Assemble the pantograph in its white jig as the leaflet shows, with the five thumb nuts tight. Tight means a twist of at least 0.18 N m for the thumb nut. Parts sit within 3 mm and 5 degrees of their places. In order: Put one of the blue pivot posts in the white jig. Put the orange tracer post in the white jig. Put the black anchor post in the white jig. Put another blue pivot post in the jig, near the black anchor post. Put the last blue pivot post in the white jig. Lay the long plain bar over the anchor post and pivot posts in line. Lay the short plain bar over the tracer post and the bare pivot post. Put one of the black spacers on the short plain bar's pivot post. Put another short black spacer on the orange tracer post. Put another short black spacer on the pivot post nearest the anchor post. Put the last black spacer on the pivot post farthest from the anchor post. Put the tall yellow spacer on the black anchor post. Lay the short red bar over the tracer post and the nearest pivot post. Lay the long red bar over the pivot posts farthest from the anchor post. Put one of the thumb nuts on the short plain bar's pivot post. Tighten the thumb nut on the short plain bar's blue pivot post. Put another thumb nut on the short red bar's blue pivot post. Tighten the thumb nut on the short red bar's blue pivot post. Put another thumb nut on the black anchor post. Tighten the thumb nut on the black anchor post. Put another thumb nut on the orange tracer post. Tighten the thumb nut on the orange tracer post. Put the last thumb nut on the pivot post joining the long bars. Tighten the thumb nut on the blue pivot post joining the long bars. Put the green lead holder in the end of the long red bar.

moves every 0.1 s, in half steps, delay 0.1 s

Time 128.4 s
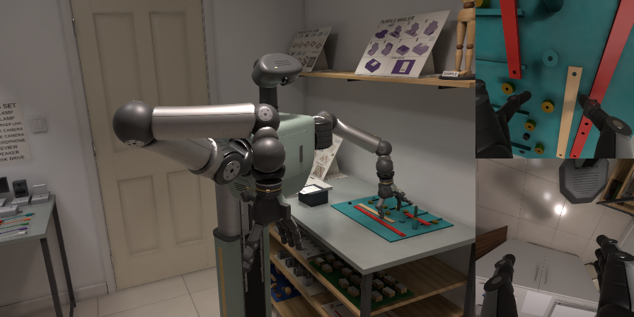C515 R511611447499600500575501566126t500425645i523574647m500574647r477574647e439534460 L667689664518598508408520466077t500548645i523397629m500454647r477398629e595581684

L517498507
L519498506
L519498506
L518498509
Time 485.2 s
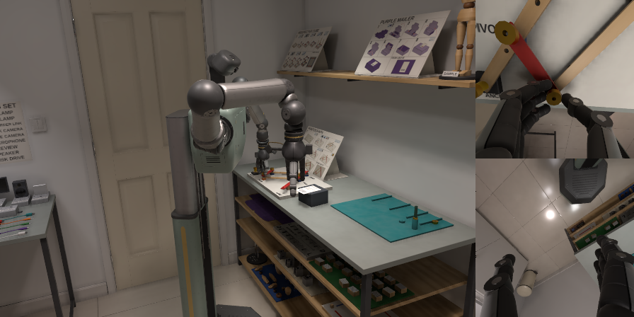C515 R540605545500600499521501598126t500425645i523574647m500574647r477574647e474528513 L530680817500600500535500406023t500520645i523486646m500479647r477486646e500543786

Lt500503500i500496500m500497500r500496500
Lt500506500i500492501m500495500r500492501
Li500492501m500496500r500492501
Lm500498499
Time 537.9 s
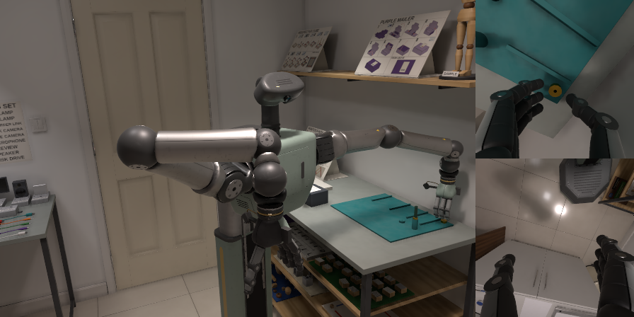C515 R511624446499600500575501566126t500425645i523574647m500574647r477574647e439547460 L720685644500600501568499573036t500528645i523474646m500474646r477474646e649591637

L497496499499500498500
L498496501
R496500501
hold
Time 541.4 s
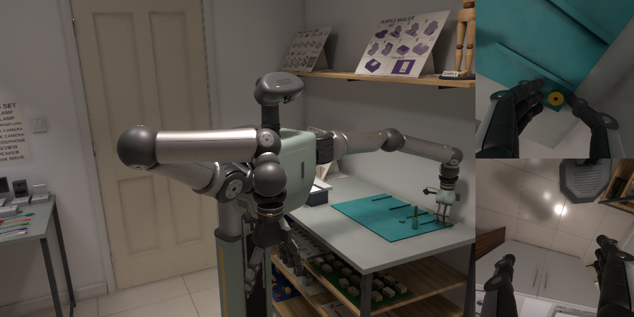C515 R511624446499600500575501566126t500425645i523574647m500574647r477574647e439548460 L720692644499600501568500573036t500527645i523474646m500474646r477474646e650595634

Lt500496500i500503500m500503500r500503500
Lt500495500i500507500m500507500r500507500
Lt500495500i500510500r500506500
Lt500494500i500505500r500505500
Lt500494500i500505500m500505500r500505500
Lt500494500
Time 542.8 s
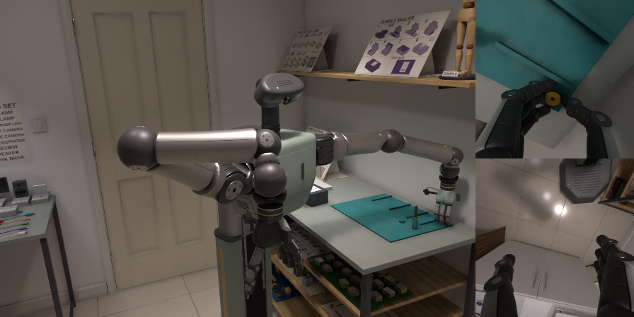C515 R511624446499600500575501566126t500425645i523574647m500574647r477574647e439547460 L720691644500600501568500573019t500516644i523490645m500480647r477488645e650596634

Lt500494498r500501500e502514493
Lt500495499m500510497
Lt500495499i500499501r500499501
L500496500t500496499m500509498e506514485
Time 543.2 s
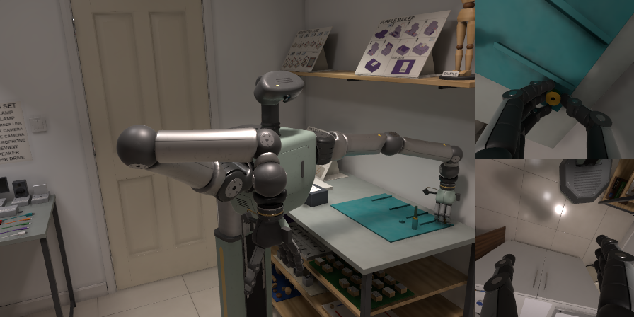C515 R511625446499600500575501566126t500425645i523574647m500574647r477574647e439547460 L720692644500600501568499573020t500517644i523490645m500480647r477489645e650598634

L498494501t500497499i500498501m500508498r500498501e506518487
L492484503t500498499e500502506
L487468504t500499500i500498500m500507498r500498500
L470450510t500499500i500498500m500506498r500498500
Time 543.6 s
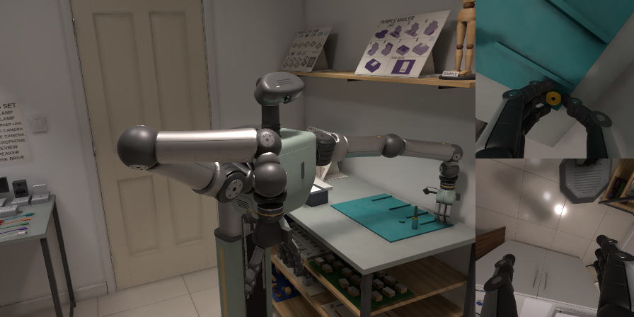C515 R512624446499600500575501566126t500425645i523574647m500574647r477574647e439548460 L720690644500600501568499573020t500518645i523489646m500480647r477487646e649598636

L453438518
L449444519m500506498
L452462514499500503500m500507498
L454470513t500496499
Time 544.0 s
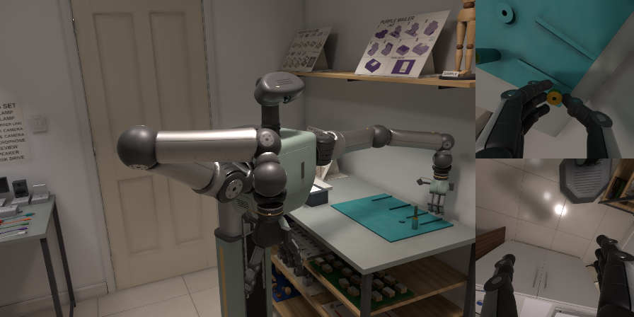C515 R511624447500600500575501566126t500425645i523574647m500574647r477574647e439548460 L712680647500600501568499573021t500519645i523487646m500481647r477486646e642593650

Re500498500 L448462515i500501500m500507498e458468552
L432450523r500501500e444446559
L417438530e430428563
L419436529e432424550
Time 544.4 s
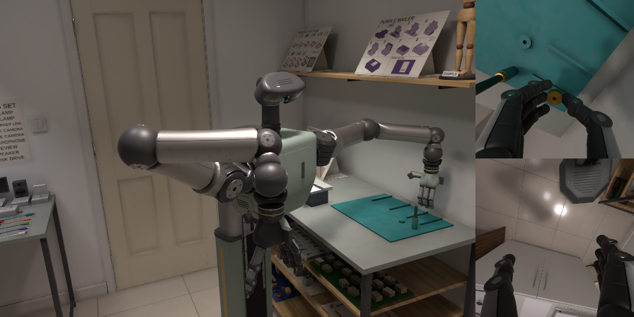C515 R512625446499600500575501566126t500425645i523574647m500574647r477574647e440547460 L701672651499600501568500573021t500520645i523487646m500482647r477486646e632586662

L430448523e441426532
L446460516t500497499i500499500m500505498r500499500e454440519
L465474509e470462510
L483488506e487484504
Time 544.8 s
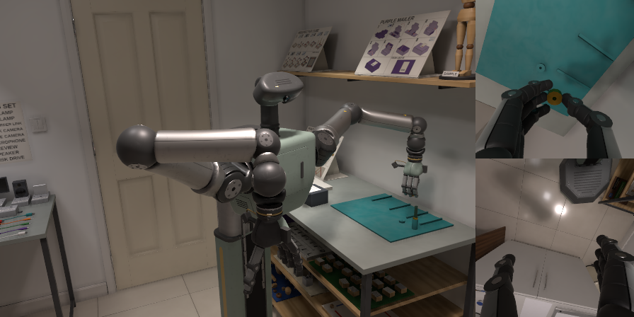C515 R511624446499600500575501566126t500425645i523574647m500574647r477574647e440547460 L686660656500600501568499573021t500520645i523488646m500481647r477486646e617569671

Lm500506498e498496501
L497498503498500501500t500496498m500507498
Lt500495498i500501500r500501500
hold
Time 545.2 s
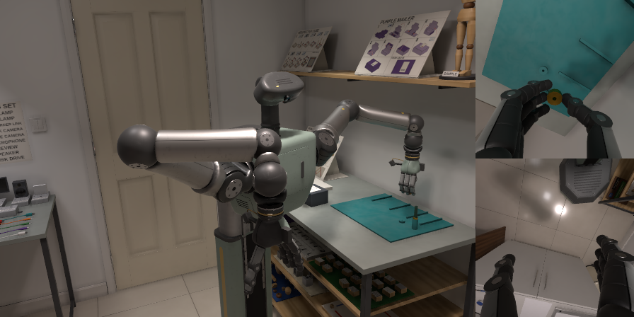C515 R511624446499600500575501566126t500425645i523574647m500574647r477574647e440547460 L685660656499600500568500573021t500520645i523487646m500481647r477485646e616568671

Lt500494498i500502500m500508498r500502500 B499501500
B494503502
B487506505
Lm500507498 B479510508
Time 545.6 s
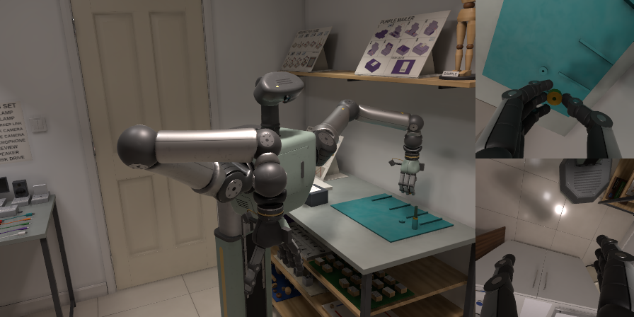C515 R512625447499600500575500566126t500425645i523574647m500574647r477574647e440547462 L684660658499600500568500574020t500519645i523488646m500481647r477487646e615568674

Lt500496499r500499500 B472514510
Li500499500 B466517512
Lt500497499m500506498 B460520514
B454522516
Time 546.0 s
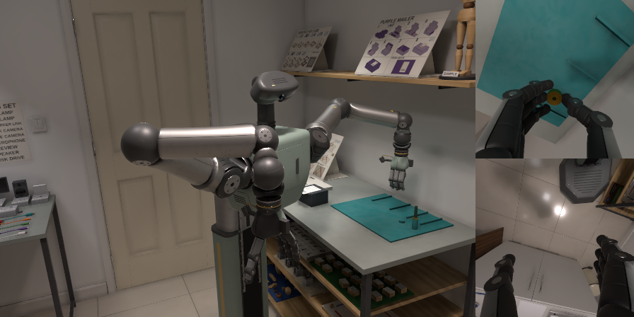C515 R512624462500600500573501568126t500425645i523574647m500574647r477574647e439547475 L677660678499600500565501576020t500519645i523489646m500481647r477486646e607568693

Li500499500 B449524519
Lm500507498 B445526520
Lt500496499 B441528521
B439529522
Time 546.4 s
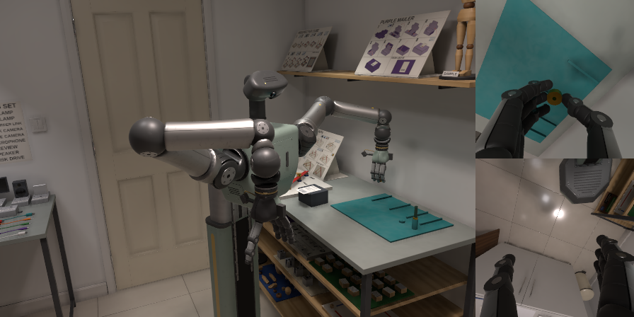C515 R511625482499600500569501572126t500425645i523574647m500574647r477574647e438547490 L666660707499600500561501579021t500519645i523488646m500481647r477486646e596568715

Lt500495499i500501500m500508498 B437530523
B436531523
B436530523
Lt500496499m500506498 B435531523
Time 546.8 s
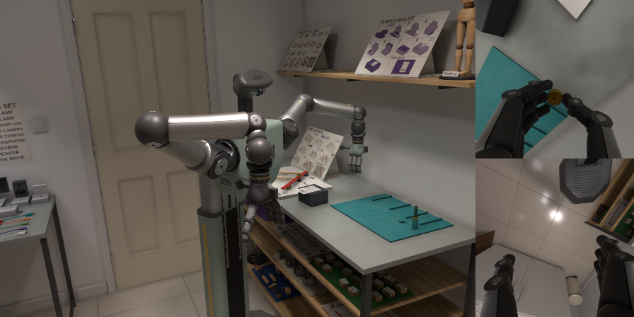C515 R509624515500600499564501577126t500425645i523574647m500574647r477574647e435547520 L646660750499600500555501583020t500519645i523488646m500482647r477486646e573568758

Lt500497499i500499500m500505498 B438530522
Lr500499500 B442528521
Lt500498499i500498500 B443527521
Lm500504498 B448525519
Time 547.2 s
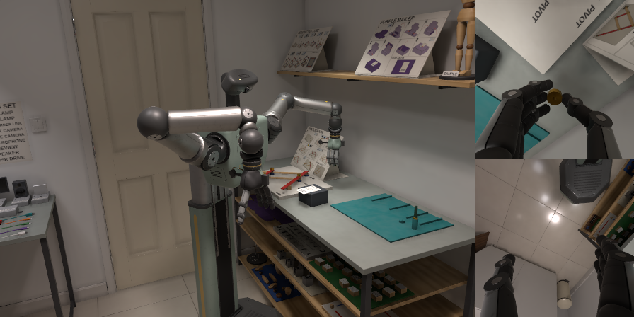C515 R504624543500600499559501581126t500425645i523574647m500574647r477574647e431547542 L626660787499600500549501587021t500520645i523488646m500482647r477486646e553568789

Lt500497499m500506498 B453523517
Lt500495498i500501500r500501500 B459520515
Lt500492498i500502500m500507498r500502500 B464517513
B470514511
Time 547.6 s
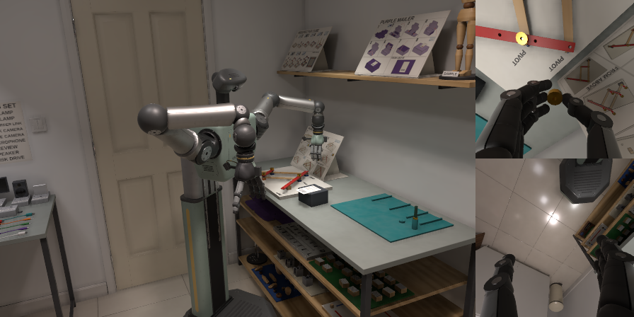C515 R500624564500600499554501584126t500425645i523574647m500574647r477574647e427547558 L609660813499600500545501589021t500520645i523487646m500482647r477486646e537568810

Lm500508498 B478511508
Lt500495498m500507498 B486508505
Lt500497499m500506498r500499500 B493504502
Lt500498499i500499500
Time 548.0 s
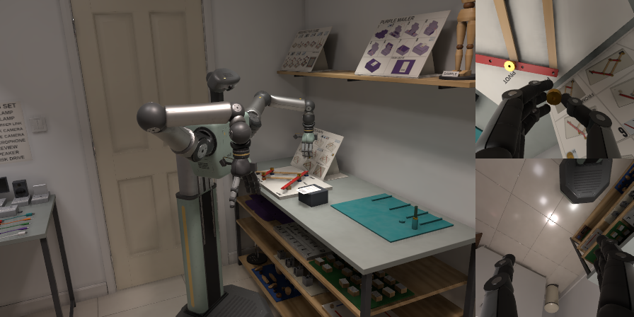C515 R497624573500600499553501585126t500425645i523574647m500574647r477574647e425547564 L601660825499600499543501590020t500518645i523488646m500481647r477487646e531568818

Li500498500r500498500
Lt500498500m500505499
hold
Lt500496499i500501500m500507498
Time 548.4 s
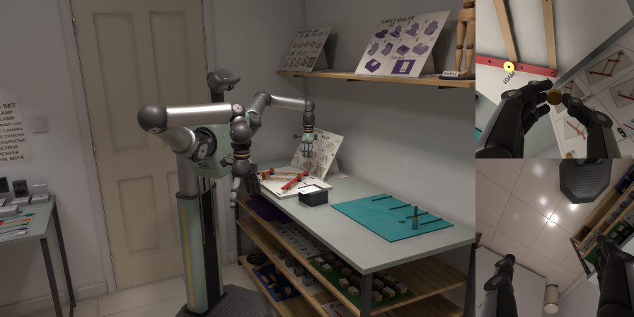C515 R498625572500600500553501585126t500425645i523574647m500574647r477574647e425547564 L601660824499600500543501590021t500520645i523487646m500481647r477486646e532568818

Li500501500r500501500
Lm500506498
hold
Lt500497499i500499501m500505499r500500501
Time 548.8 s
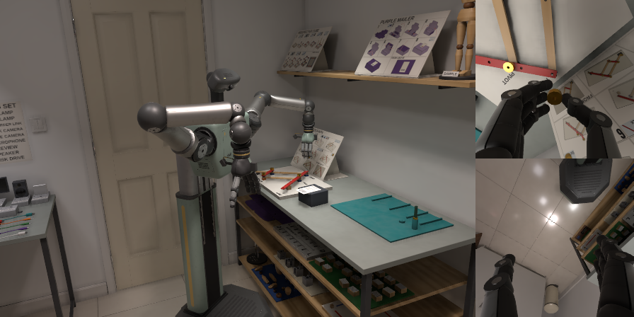C515 R497624573500600499553501585126t500425645i523574647m500574647r477574647e425547564 L601660825499600500543501590021t500520646i523488646m500482647r477486646e531568818

hold
L494514500500498500500t500498499m500504499r500499500e501494497
L487538500500496500500r500499500e501492497
L482556497502496499500
